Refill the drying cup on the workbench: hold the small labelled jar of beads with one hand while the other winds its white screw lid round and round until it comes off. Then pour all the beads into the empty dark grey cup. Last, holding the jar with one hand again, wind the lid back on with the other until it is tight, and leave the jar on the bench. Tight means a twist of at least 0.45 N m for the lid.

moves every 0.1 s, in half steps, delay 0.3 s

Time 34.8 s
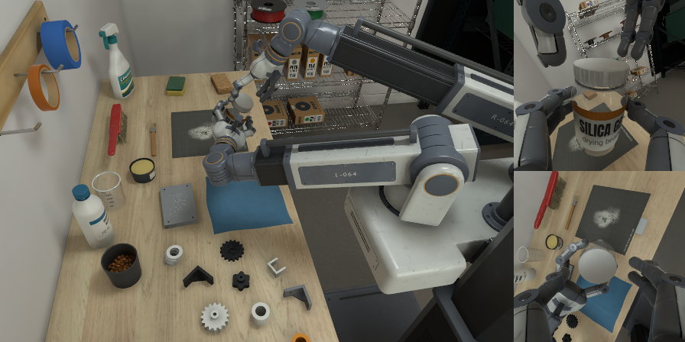C545 R503640466457589516578528556085t500448646i512550646m488551646e552590448 L491659468512505599590542487063t500540645i512460647m488460647e508648403

R523456491 L401534458496460464500
R513476495 L401536458498458464500
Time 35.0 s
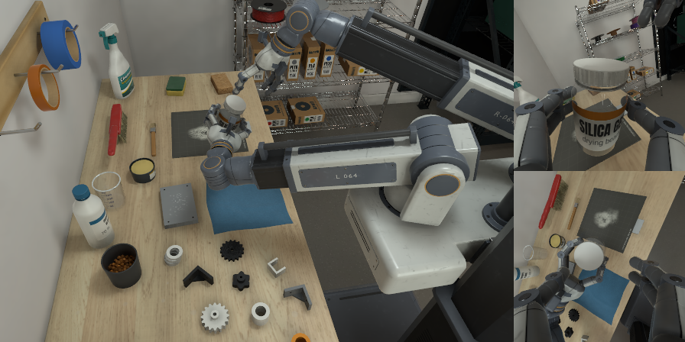C545 R506633465457589516578528556086t500448646i512551646m488551646e556584447 L484661465502506600594534496063t500540645i512460647m488460647e507650400

L401538456498458464500
L419554464498464470500
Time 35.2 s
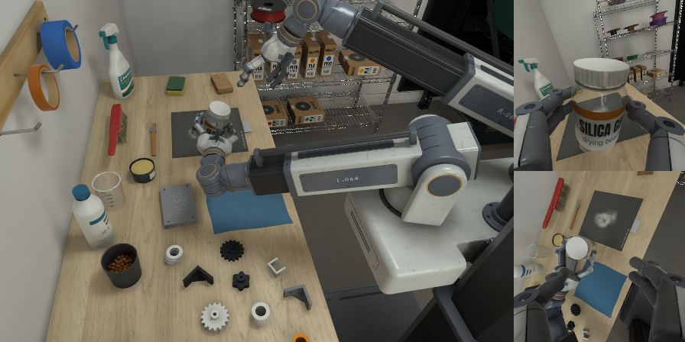C545 R508629464457589516578528556086t500448646i512551646m488551646e557582447 L476664462492507599597525506063t500540645i512460647m488460647e505651399

L444576475498474480500
L473576487498486490500
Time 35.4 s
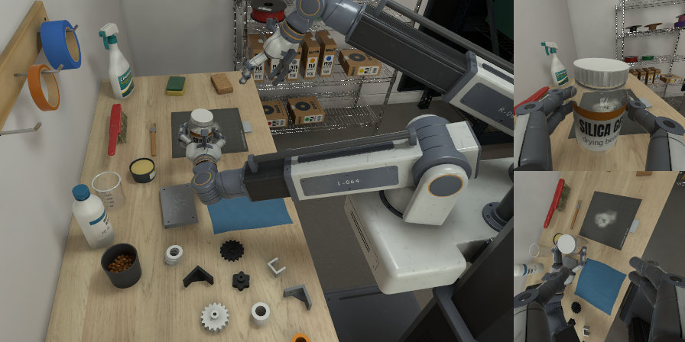C545 R509627464457589516578528556086t500448646i512551646m488551646e558580446 L465668458479509597597512519063t500540645i512460647m488460647e502654396

L491560494499494496500
L502532498
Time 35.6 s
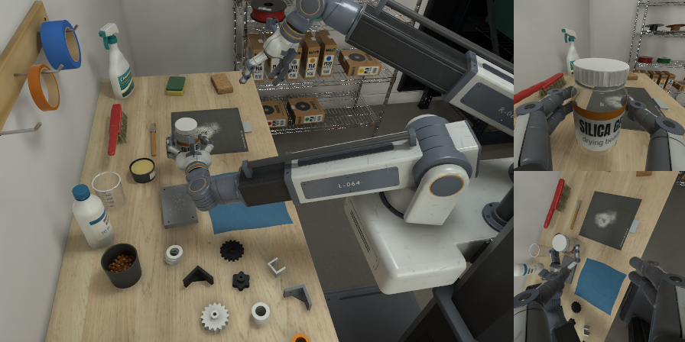C545 R509627464457589516578528556086t500448646i512551646m488551646e558580446 L456677454468513594595502532063t500540645i512460647m488460647e499660394

L504512499
hold
